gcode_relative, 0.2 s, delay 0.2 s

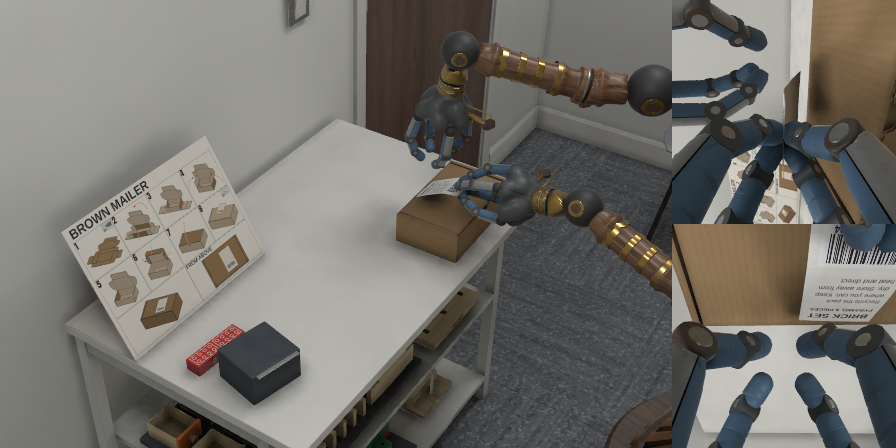R 780 254 159, 17 5 -98, 48 87 12, 37, tips 0 -28 178, 28 0 179, 0 28 178, -28 0 179. L 657 278 139, 95 25 -21, 4 -72 -69, 3, tips 0 11 179, 12 0 179, 0 -12 179, -10 0 179. Base. Camera -578 1695 1445, 61 -51 -60, -65 -76 -1

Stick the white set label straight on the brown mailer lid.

T1 G91 G1 X0.0 Y0.0 Z0.0 A0.0 B0.0 C0.0 S37.1
T2 G91 G1 X2.7 Y-7.5 Z0.7 A0.0 B0.0 C0.0 S0.0
T2 M100 (middle) 1.0 -0.3 0.3
